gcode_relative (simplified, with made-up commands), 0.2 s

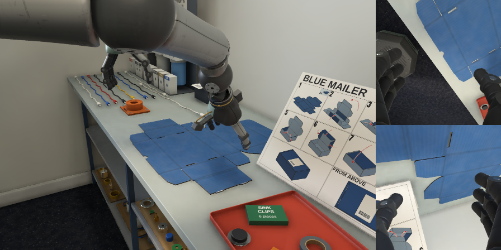R 726 -138 912, 46 34 -82, -18 94 29, 100, tips 0 -61 146, 23 57 147, 0 57 147, -23 57 147. L 517 103 1033, 13 -5 -99, 82 -56 14, 100, tips 0 61 146, 23 -57 147, 0 -57 147, -23 -57 147. Base. Camera 254 -783 1265, 43 82 -39, 89 -46 0

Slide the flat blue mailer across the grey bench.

T1 G91 G1 X3.2 Y3.0 Z-11.5 A0.0 B0.0 C0.0 S84.9
T1 M100 (thumb) 0.0 3.7 0.1
T1 M100 (index) 0.0 -5.7 -0.1
T1 M100 (middle) 0.0 -5.7 -0.1
T1 M100 (ring) 0.0 -5.7 -0.1
T2 G91 G1 X35.1 Y16.1 Z-18.7 A-4.0 B-0.5 C17.8 S84.6
T2 M100 (thumb) 0.0 -4.1 0.2
T2 M100 (index) 0.0 6.1 0.0
T2 M100 (middle) 0.0 6.1 0.0
T2 M100 (ring) 0.0 6.1 0.0
